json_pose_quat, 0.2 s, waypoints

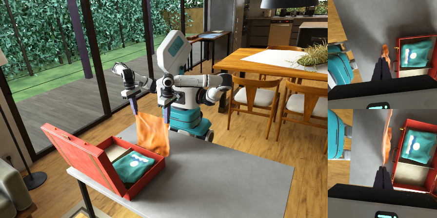R 418 -107 1024, 0 11 -99, 100 3 1, 2. L 409 133 1023, 1 -11 -99, 100 3 0, 2. Base. Camera 1317 820 1672, -71 -55 -45, -58 81 -7
{"right": {"position": [0.418, -0.107, 1.024], "rotation": [0.035, -0.696, -0.717, -0.040], "gripper": 0.002}, "left": {"position": [0.409, 0.133, 1.023], "rotation": [0.040, 0.694, 0.718, -0.036], "gripper": 0.002}, "base": [0.000, 0.000, 0.000]}

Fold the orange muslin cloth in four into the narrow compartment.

{"right": {"position": [0.401, -0.107, 1.011], "rotation": [0.037, -0.695, -0.717, -0.038]}, "left": {"position": [0.392, 0.133, 1.011], "rotation": [0.038, 0.694, 0.718, -0.038], "gripper": 0.003}}
